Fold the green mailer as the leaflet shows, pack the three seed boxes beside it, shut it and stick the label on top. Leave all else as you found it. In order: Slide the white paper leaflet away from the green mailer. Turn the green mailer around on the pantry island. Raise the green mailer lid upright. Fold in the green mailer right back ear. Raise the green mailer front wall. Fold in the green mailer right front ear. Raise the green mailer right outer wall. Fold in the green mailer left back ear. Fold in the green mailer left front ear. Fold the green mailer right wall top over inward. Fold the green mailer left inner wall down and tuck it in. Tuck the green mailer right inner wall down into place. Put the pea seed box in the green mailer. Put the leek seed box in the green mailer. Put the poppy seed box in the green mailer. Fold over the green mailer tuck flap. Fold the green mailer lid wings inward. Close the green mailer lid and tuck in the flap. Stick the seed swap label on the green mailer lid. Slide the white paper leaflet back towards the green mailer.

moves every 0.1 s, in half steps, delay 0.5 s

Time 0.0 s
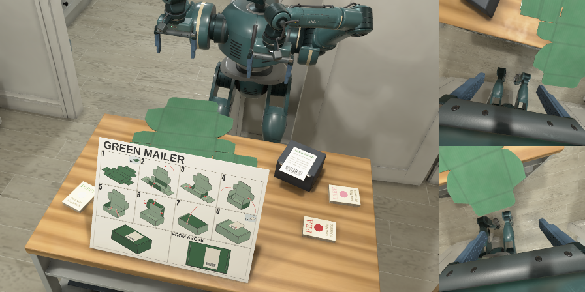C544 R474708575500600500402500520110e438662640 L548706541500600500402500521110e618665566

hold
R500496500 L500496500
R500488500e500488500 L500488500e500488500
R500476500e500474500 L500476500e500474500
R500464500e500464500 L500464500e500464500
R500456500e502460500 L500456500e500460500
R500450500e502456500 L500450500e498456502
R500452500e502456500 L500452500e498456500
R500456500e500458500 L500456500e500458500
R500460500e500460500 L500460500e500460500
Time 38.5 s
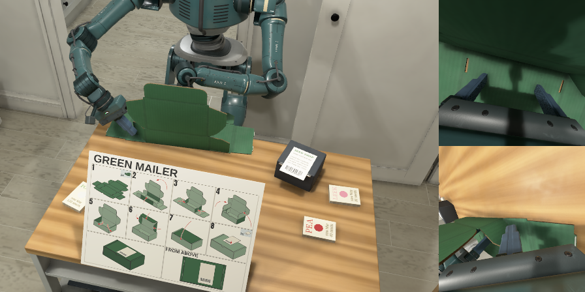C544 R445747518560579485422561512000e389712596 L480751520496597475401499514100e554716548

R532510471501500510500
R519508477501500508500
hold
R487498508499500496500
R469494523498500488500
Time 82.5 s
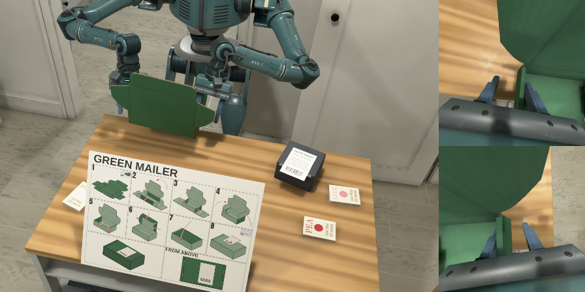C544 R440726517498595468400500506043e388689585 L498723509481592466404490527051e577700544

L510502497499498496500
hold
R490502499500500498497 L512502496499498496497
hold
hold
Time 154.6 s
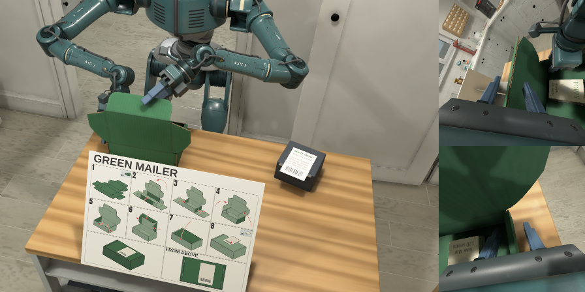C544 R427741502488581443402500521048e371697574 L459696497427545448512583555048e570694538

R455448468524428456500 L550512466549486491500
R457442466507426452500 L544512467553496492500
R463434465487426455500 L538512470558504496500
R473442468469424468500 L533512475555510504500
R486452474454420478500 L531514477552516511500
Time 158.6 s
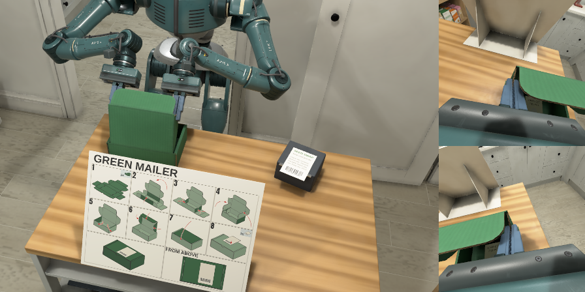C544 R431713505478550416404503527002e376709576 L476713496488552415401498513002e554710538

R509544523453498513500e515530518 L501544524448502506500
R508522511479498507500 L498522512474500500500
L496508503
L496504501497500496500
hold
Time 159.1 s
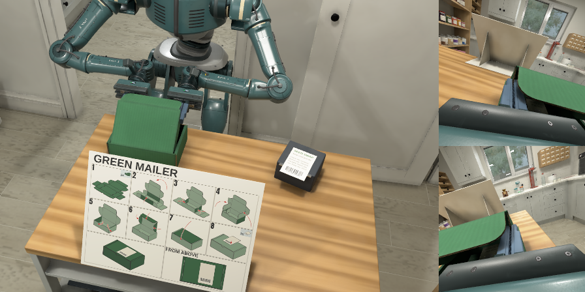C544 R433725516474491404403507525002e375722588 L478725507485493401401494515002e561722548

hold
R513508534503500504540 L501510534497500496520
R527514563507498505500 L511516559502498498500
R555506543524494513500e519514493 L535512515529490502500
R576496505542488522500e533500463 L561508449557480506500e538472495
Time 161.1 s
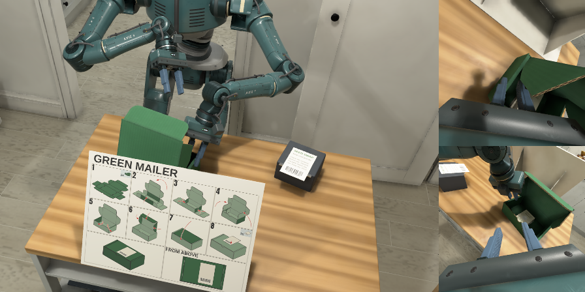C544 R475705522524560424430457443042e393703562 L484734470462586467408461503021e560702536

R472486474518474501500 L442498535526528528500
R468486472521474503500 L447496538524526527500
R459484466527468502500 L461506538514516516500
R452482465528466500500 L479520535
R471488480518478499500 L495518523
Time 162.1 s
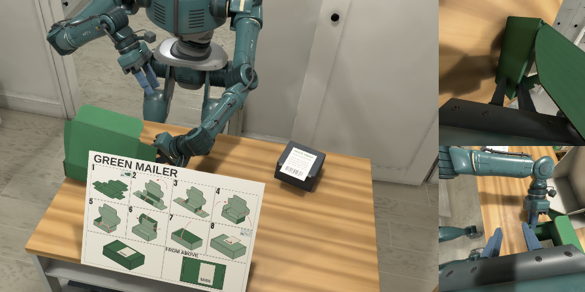C544 R461693506549583474479483404042e386688561 L455739481430565529436424513023e528702532

R451522513494532499500 L526484498475492481500
R444524516494536499500 L517474493458486474500
R444524518493534497500 L505482495444482466500
R442524517491534495500 L493490493436480461500
R440524519489536496500 L485494492431478458500
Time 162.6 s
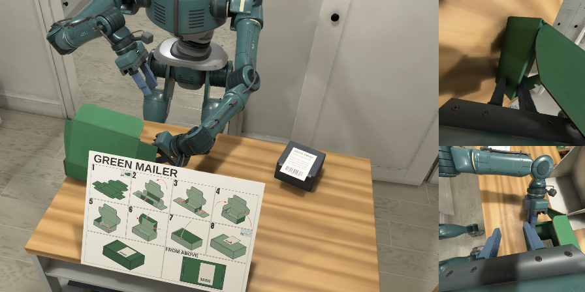C544 R458694506548583471474482405048e383690563 L456740481432568526433427515034e532704532

R440522521485534492500 L481496493429478456500
R443520523480530487500 L478496491429478458500
R443518525477526483500 L482508485445482470500
R443518526477526481500 L487526478467490483500e464502499
R445518526475524479500 L492540473484494490500
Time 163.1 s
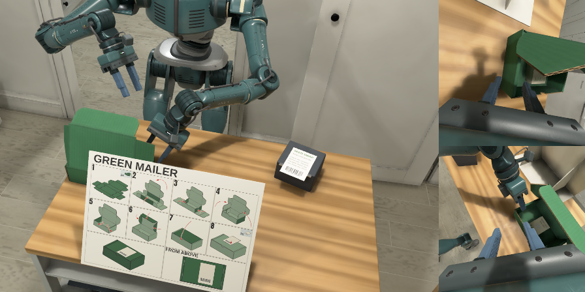C544 R442701511537578450443477421048e369697576 L457736480457587475411465531044e544703533

R447518524475524479500 L494542475
R462510518484516486500 L496530484
hold
hold
hold
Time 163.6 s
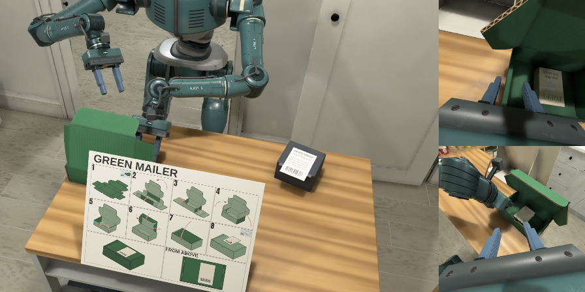C544 R427706518532559426421473445048e356704601 L453740475484575435403501525044e534703532

R500502500
hold
R500502500
R500502500
R500502500
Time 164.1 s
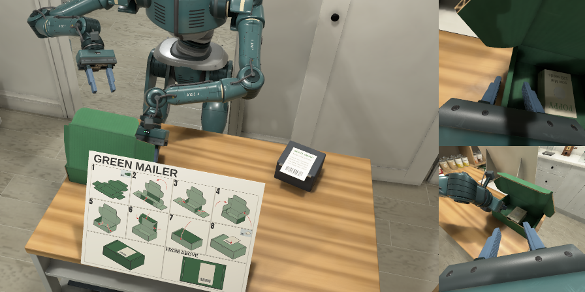C544 R422707520530552420416475452048e353704611 L452744473484574435403501525044e533704532

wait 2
L500500500500500500497
hold
L500500500500500500497
hold
L500500500500500500497
hold
L500500500500500500497
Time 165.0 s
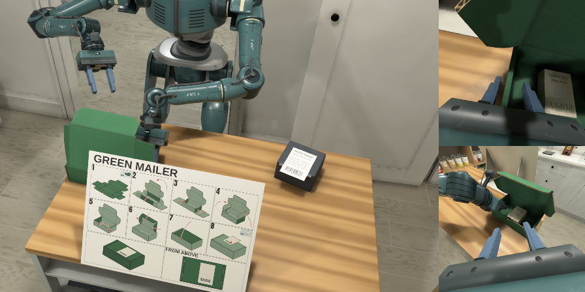C544 R422708520530552420416475452048e353705611 L452744473484574435403501525041e533704532

hold
L500500500500500500497
hold
L500500500500500500497
hold
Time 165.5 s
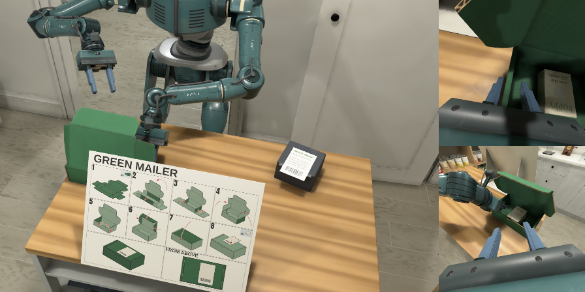C544 R422708520530552420416475452048e353705611 L452744473484574435403501525032e533704532

L500500500500500500497
hold
L500500500500500500497
hold
L500502500500500500497
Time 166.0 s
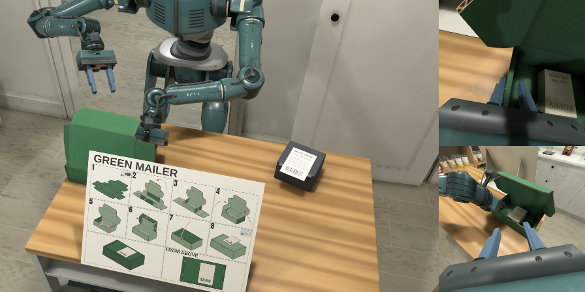C544 R422708520530552420416475452048e353705611 L452744473484574435403501525026e533704532

hold
L500500500500500500497
hold
L500500500500500500497
hold
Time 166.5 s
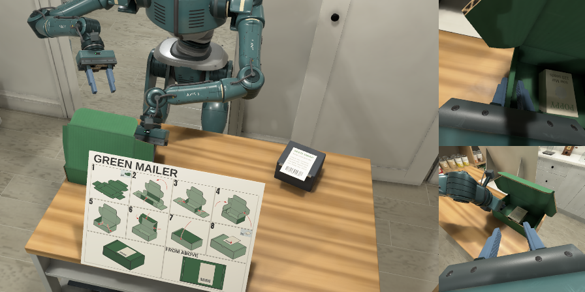C544 R422708520530552420416475452048e353705611 L452744473484574435403501525018e533704532

L500500500500500500497
hold
hold
L505500503
L509500509500500500497
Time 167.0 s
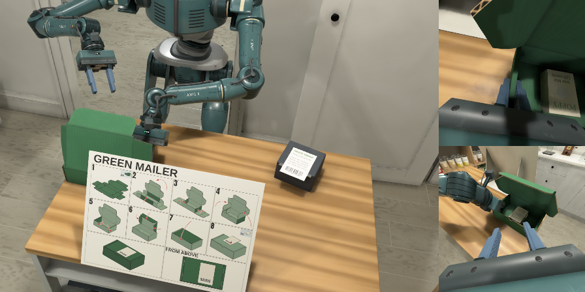C544 R422708520530552420416475452048e353705611 L452744473484574435403501525012e533704532

L517500518
L524500525
L533498532
L538498537500498498500
L543500542e545502506
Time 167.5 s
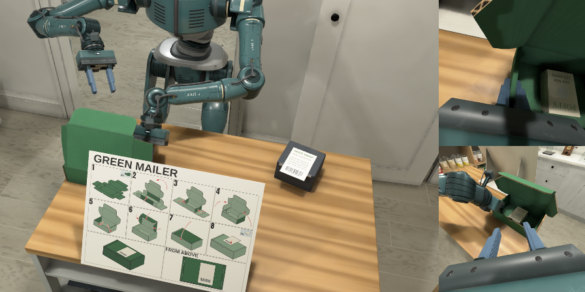C544 R422708520530552420416475452048e353705611 L453744474484574435403501525009e534705533

L545500544500498500500e550500507
L547498544500498500500
L547498546500498500500
L545500544500498500500
L540500541
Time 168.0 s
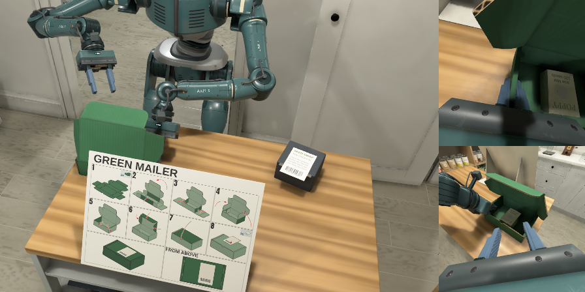C544 R422708520530552420416475452048e353705611 L462744483485575435403501524009e545706534

L537500535500498498500
L531500530
L524500523
L514500514
L507500507500498500500
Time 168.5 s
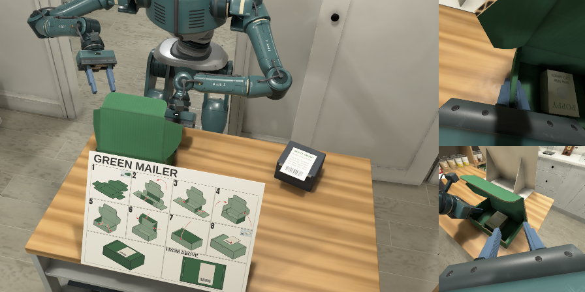C544 R422708520530552420416475452048e353705611 L475744495486575435403501522009e558707538

hold
L500500500
hold
L500500500500500500539
hold
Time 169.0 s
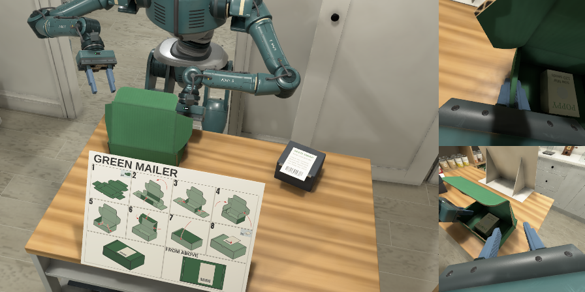C544 R422708520530552420416475452048e353705611 L480744501487575435402501521009e563708540

hold
hold
hold
hold
L500498502
L506470525e503484495
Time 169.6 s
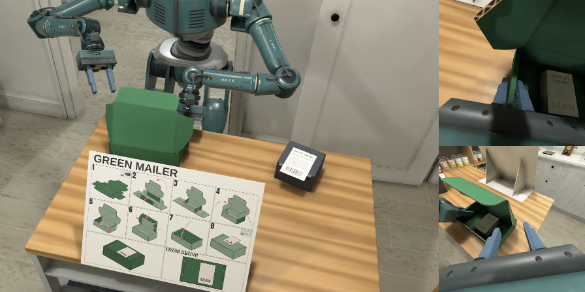C544 R422708520530552420416475452048e353705611 L480744501487575435402501521027e563708540

L511438551498502500500e509474493
L517438536497520496500
L524458497495540493500
L527466476493552491500
L527466474491556491500
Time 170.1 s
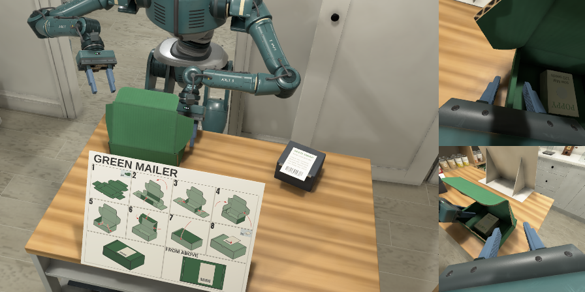C544 R422708520530552420416475452048e353705611 L481743502487575435402501521048e564707540

L525462478487554492500
L526458484482552490500
L521450489477550493500
L514444496476546500500
L506438501474546504500
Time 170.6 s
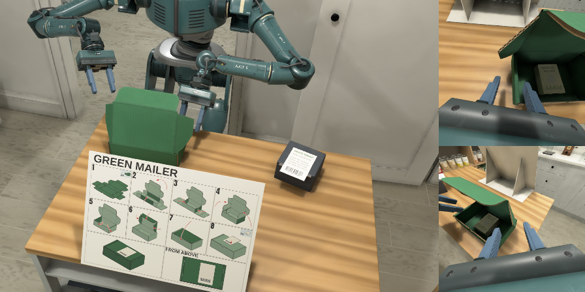C544 R422708520530552420416475452048e353705611 L486731505474573437411506545048e575699543

R500500498 L502436502475544506500
R509510478498504498500 L487462492482528505500
R518522455495508497500 L469500478492510501500e482500476
R522528440 L457522470e466512461
R524526442 L457524468500500500500
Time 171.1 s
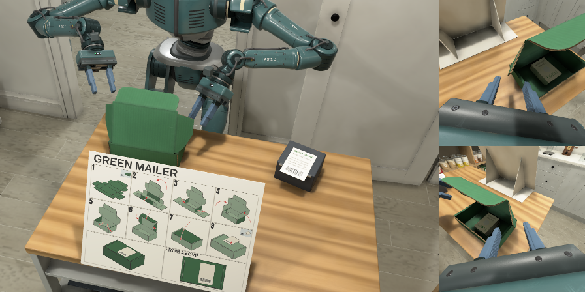C544 R422708520530552420416475452048e353705611 L492716501446562444445524580048e595686557

R517514463 L473518482
R506506485 L489508494
hold
R500500502
hold
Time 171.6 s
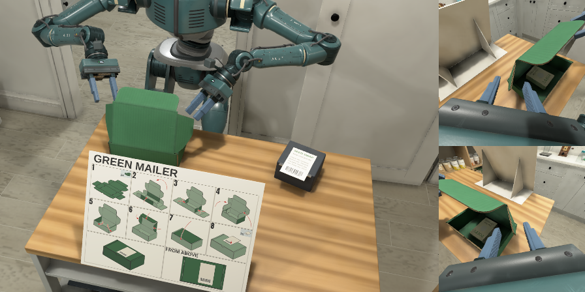C544 R426712510528550418414475456048e360712602 L485712497435555448459532585048e590687552

hold
hold
R498498500
hold
R500498500
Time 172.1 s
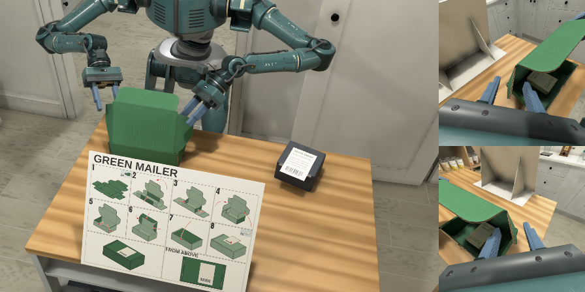C544 R427713507528550418414475456048e361713600 L482714495435555448459532585048e589688551

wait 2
R502500498500502498460 L500500498500500500460
R502500498500504498460 L497498496500498500460
R500500498500504500460 L498498498500498500460
R500500500500500500462 L498500500500500500462
L500500500
R502500498502504498500 L500500500502494502500
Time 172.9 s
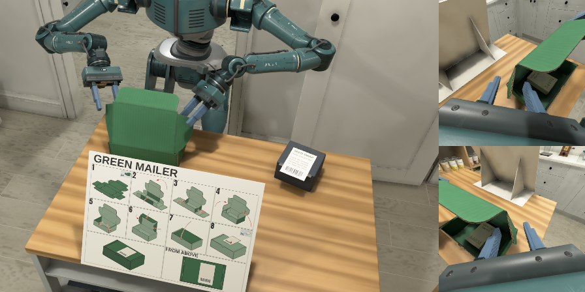C544 R427713507528550418414475456048e361713600 L482714495435555448459532585048e589688551

R505500495505526491500 L494500501508468511500e480536491
R509496495508548483500 L488500502515438518500
R513496494507558479500 L484500502516422524500
R515496494505562477500 L482500501512414527500
R517496493503564479500 L480500503510414527500
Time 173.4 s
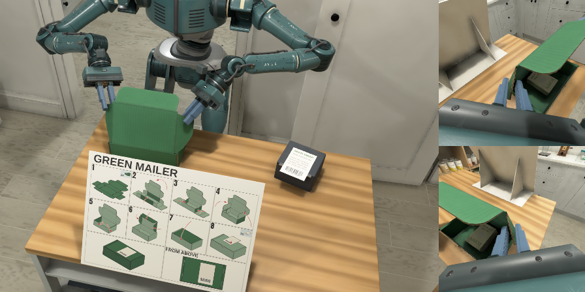C544 R427713506527549417413476457011e361713600 L482713495435555448458531585011e589688550

R518498495501562482500e590516436 L480500505505416523500
R515506508486542490500e549516479 L488508514489444520500
R511516521470516500500e502526528 L498518525468480513500
R511526531459500508500e474532558 L505526532454498507500
R509530533455498511500e471530565 L507532531452502505500
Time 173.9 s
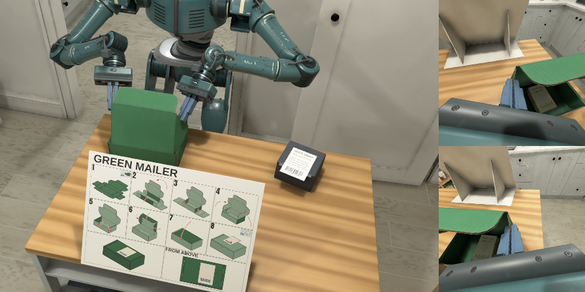C544 R430712505494552415400495504002e381724584 L479713495467553422410508543002e567704540

R507536531451498513500e473528567 L505536532448502506500
R509536531452496515500e479522562 L505538532446502506500
R507526523467496511500 L503528522462502504500
L499512510
R504502501 L498504502
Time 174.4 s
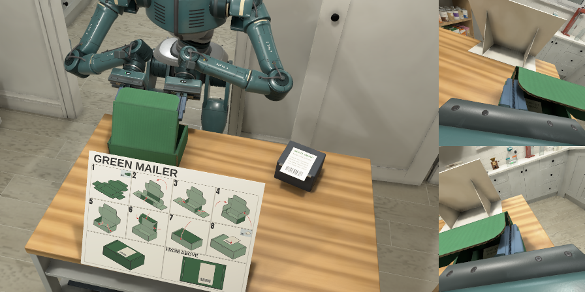C544 R432716509474530408404505528002e383731591 L478717500487531406401496512002e559714542

hold
R504500499502500502540
hold
R504500499
hold
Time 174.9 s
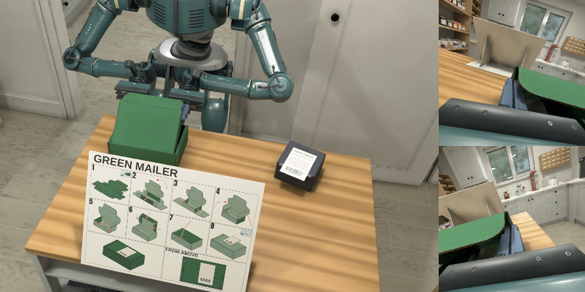C544 R433722514475500403403506525002e380734600 L479723506485501401401495515002e562719546

hold
hold
hold
hold
R500500502
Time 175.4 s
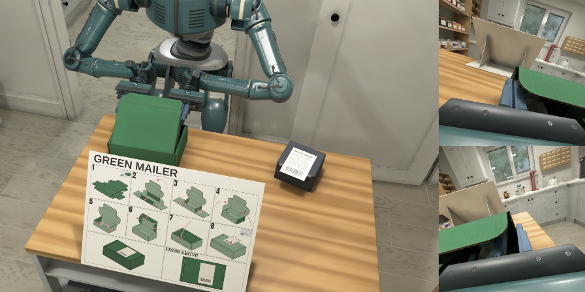C544 R434722514475500403403505525029e381734600 L479723506485501401401496515002e561719546

R505500518
R510500539
R512500553
R512500553
R477498536508500497500e473488522
R435496514520500495500e441462523
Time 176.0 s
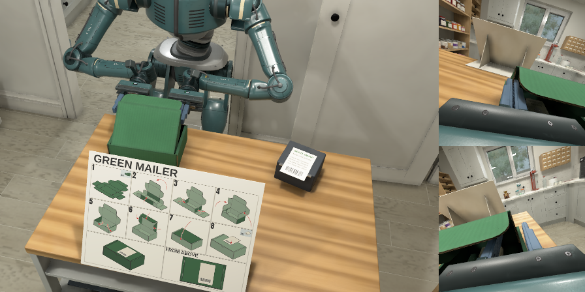C544 R434722516475501403403505525042e381735600 L479723506485501401401496515002e561719546

R424478491532508495500e455462494
R438458477542518496500e495476450
R461446467547510491500e518482429
R479442465550494485500e517472425
R503446465551472489500
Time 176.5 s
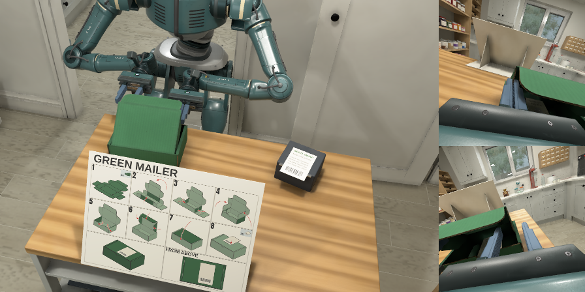C544 R429722526475508403403505525042e375733607 L479723506485501401401496515002e561719546

R539458466547446503500
R568470468542426512500
R581478472538420513500
R586486479534416509500
R589496489527414508500
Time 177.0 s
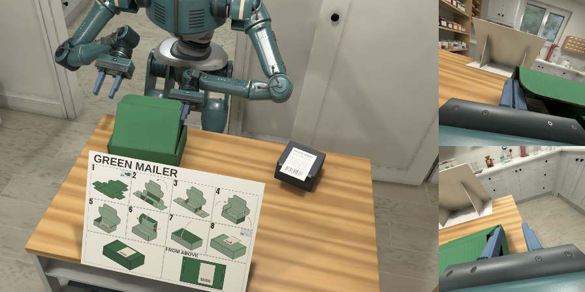C544 R420708518480549416403501524042e376724590 L479723506485501401401496515002e561719546

R590500497525412508500
R587502501523414507500
R581500502523412503500
R573500503524410500500
R553508504518428499500
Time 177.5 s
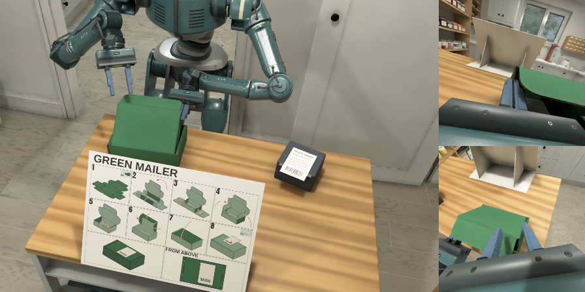C544 R442703512528576441414493450042e380712575 L479723506485501401401496515002e561719546

R527526502508464499500
R504544501502490500500
R498550500
R498540500
R500520500
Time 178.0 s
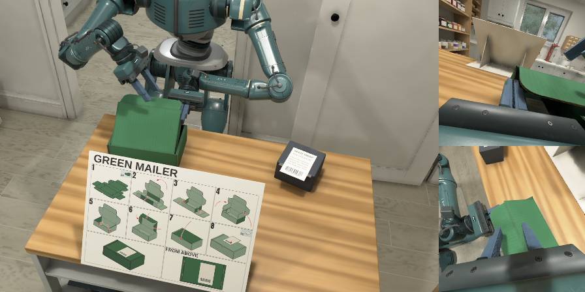C544 R462703512553584493476507403042e394702561 L479723506485501401401496515002e561719546

hold
hold
L500500500498500500520
hold
hold
